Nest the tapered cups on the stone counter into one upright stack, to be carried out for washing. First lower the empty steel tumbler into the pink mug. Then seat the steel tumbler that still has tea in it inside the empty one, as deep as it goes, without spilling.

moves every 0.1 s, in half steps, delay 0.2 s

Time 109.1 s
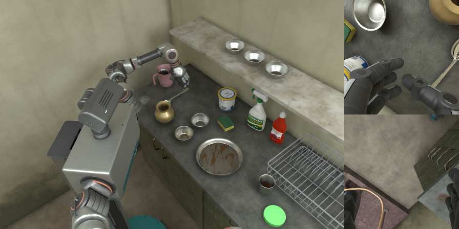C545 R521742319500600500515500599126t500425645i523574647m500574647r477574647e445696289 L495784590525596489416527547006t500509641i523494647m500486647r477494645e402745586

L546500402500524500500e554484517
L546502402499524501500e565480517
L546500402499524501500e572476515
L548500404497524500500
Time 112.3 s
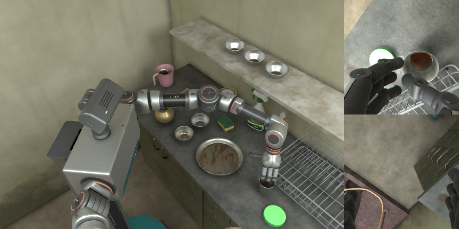C545 R521742319500600500515500599126t500425645i523574647m500574647r477574647e445696289 L585793432494597476521524595006t500509641i523494647m500485647r477494645e523729494

L501512501
hold
hold
L501508501t500508504i500490500m500499500r500490502
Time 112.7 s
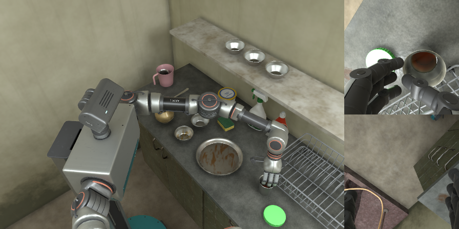C545 R521742319500600500515500599126t500425645i523574647m500574647r477574647e445696289 L586798431494597477522524595006t500509641i523494647m500485647r477494645e523731493

L501520501t500514504i500485500m500493500r500484502
L501538501t500515504i500484500m500491500r500484502
L503550500r500489500
L501550499
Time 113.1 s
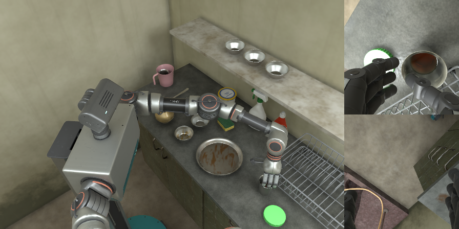C545 R521742319500600500515500599126t500425645i523574647m500574647r477574647e445696289 L586802431494597477522524595020t500519644i523482647m500481647r477482647e522734492

L500542500t500503500
L500530500
L500518500
hold
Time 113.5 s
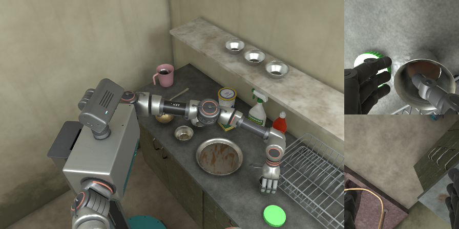C545 R521742319500600500515500599126t500425645i523574647m500574647r477574647e445696289 L587811431494597477522524595030t500525645i523477647m500477647r477476646e522740490

L500502500
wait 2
Lt500490500i500509500m500509500r500509500
Lt500474493i500519494m500514499r500518495
Lt500470487i500519493m500514498r500518494
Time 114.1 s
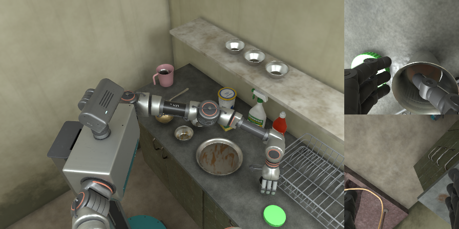C545 R521742319500600500515500599126t500425645i523574647m500574647r477574647e445696289 L587812431494597477522524595029t500524645i523478647m500478647r477477646e521740489

Lt500471485i500518492m500515496r500518493
Lt500475484i500513495m500510497r500514495
Lt500477483i500514493m500516494r500514494
Lt500477483i500515492r500516492
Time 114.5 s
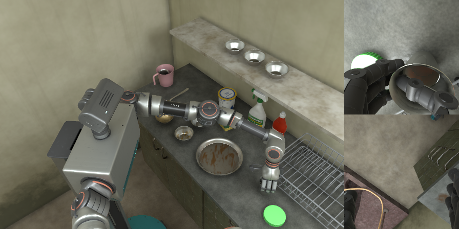C545 R521742319500600500515500599126t500425645i523574647m500574647r477574647e445696289 L587812431494597477522524595000t500501638i523495641m500488646r477494642e521740490

Lt500478484
hold
hold
L500492500
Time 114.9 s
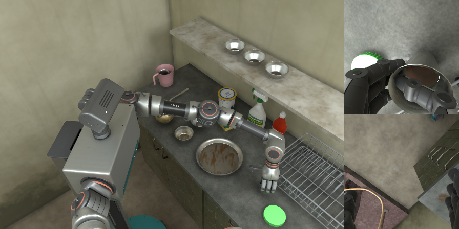C545 R521742319500600500515500599126t500425645i523574647m500574647r477574647e445696289 L587812431494597477522524595000t500500637i523496642m500488647r477494642e521741490

L500484500
L499470501
L497458503
L497440506
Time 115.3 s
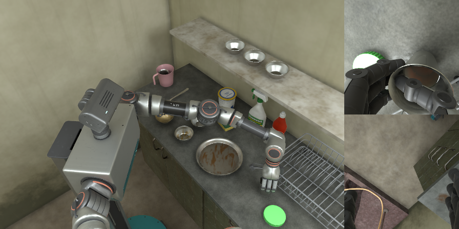C545 R522742319500600500515500599126t500425645i523574647m500574647r477574647e445696289 L586809431494597477522524595000t500500638i523496642m500488647r477494642e522738491

L493428510
L487414518500496500500
L479408530500492500500e500432565
L469412545499488501500e495430582
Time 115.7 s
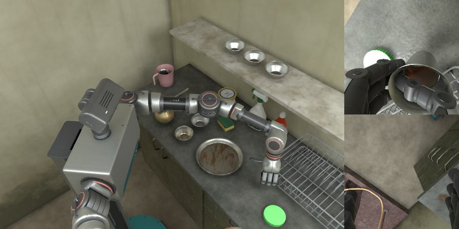C545 R522742319500600500515500599126t500425645i523574647m500574647r477574647e445696289 L585794433495597477521524595000t500500638i523496642m500488647r477494642e523728498

L459420558499486501500
L451438572500484500500
L445454581501484501500
L442472586500482503500
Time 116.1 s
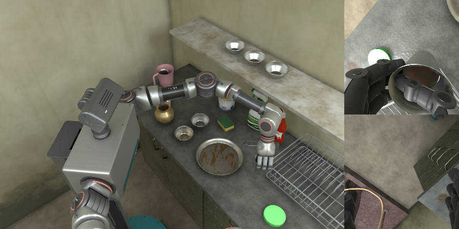C545 R521742319500600500515500599126t500425645i523574647m500574647r477574647e445696289 L577777445499597476511524596000t500500638i523496642m500488647r477494642e520714519

L441486588500482503500
L441494591500480503500
L439498592500480503500
L441500594501480501500
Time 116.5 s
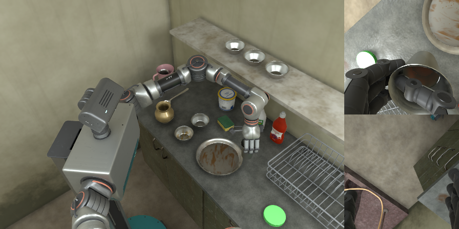C545 R522742319500600500515500599126t500425645i523574647m500574647r477574647e445696289 L564773464502597476497524597000t500500638i523496642m500488647r477494642e511710543

L441502594501478501500
L442500592500478503500e430498582
L444500594500478503500
L444500594501476501500
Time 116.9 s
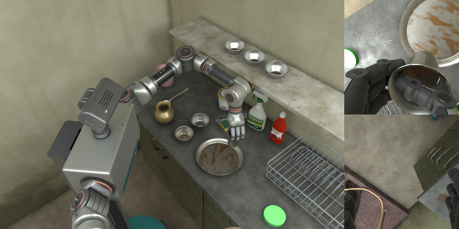C545 R521742319500600500515500599126t500425645i523574647m500574647r477574647e445696289 L551773484505597476482525595000t500500638i523496642m500488647r477494642e496710563

L444500594501476501500
L445500595501476501500
L445500595501476501500
L447500594500476503500
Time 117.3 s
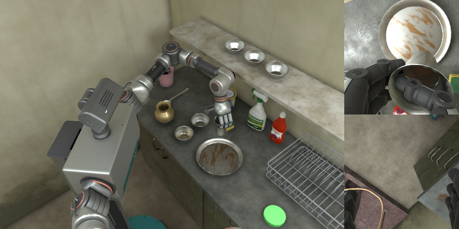C545 R521742319500600500515500599126t500425645i523574647m500574647r477574647e445696289 L539773505510597477465525590000t500500638i523496642m500488647r477494642e477714579

L448498595500476503500
L448500595501474501500
L448500595501474501500
L449498596501474501500
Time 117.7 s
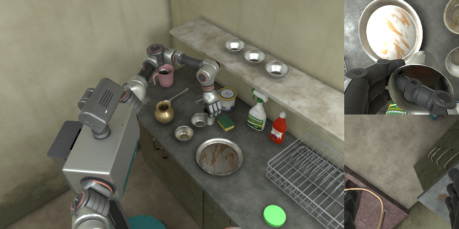C545 R521742319500600500515500599126t500425645i523574647m500574647r477574647e445696289 L527773525513597479448525582000t500500638i523496642m500488647r477494642e454724589

L449500596501474501500e408554510
L451500598501474501500
L451500598501476501500
L451500598503476503500
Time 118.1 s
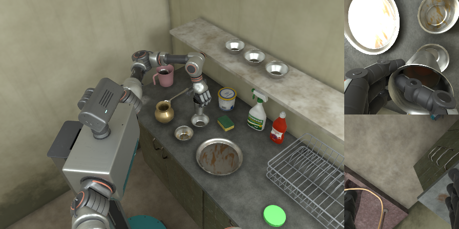C545 R521742319500600500515500599126t500425645i523574647m500574647r477574647e445696289 L516773546517597481433525570000t500500638i523496642m500488647r477494642e433736592

L452498599503474503500e431538490
L454498598501474501500e436536487
L454500598501474501500e439526487
L454500601501476501500e448516487
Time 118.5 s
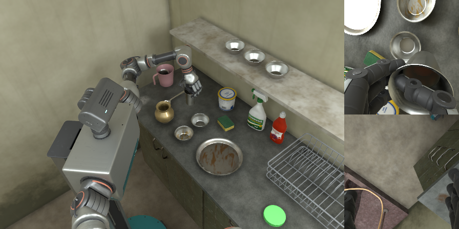C545 R521742319500600500515500599126t500425645i523574647m500574647r477574647e445696289 L506773567520597485421525556000t500500638i523496642m500488647r477494642e417745590

L454498601501476501500e446500489
L456498601501476501500e455488492
L456498601503476500500e466494492
L456498601503476500500
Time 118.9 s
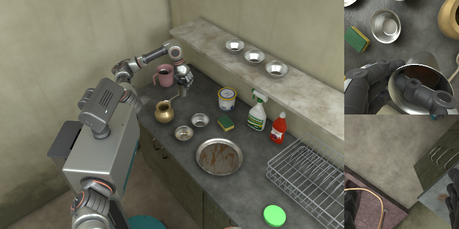C545 R521742319500600500515500599126t500425645i523574647m500574647r477574647e445696289 L495773589522597488412525541000t500500638i523496642m500488647r477494642e405746587

L456500601501478501500e470474496
L458500602503478503500e479472499
L458498602503478500500
L459498601503478500500
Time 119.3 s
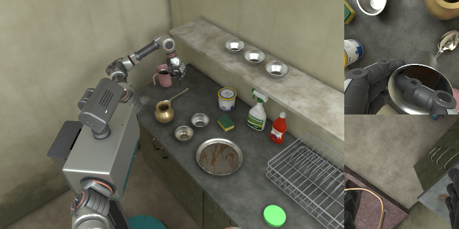C545 R521742319500600500515500599126t500425645i523574647m500574647r477574647e445696289 L486774611523597493406525525000t500500638i523496642m500488647r477494642e399743586

L461498602501480501500
L461498602501482501500e516490507
L464498602503482500500
L464498599501482501500
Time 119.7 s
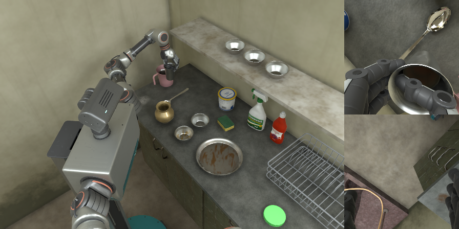C545 R521742319500600500515500599126t500425645i523574647m500574647r477574647e445696289 L477773633524597496404525511000t500500638i523496642m500488647r477494642e400741586

L464498596503484503500
L469498588504486501500
L476498575503488500500
L480498559501492501500
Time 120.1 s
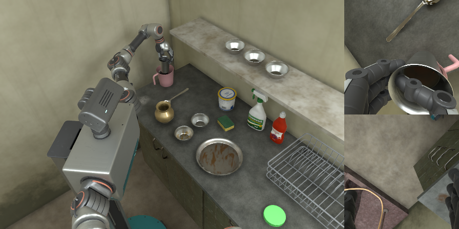C545 R521742319500600500515500599126t500425645i523574647m500574647r477574647e445696289 L469774653525597499403525499000t500500638i523496642m500488647r477494642e406736589

L485498547503494503500
L492498531504496501500
L496498518503498500500
L497498508
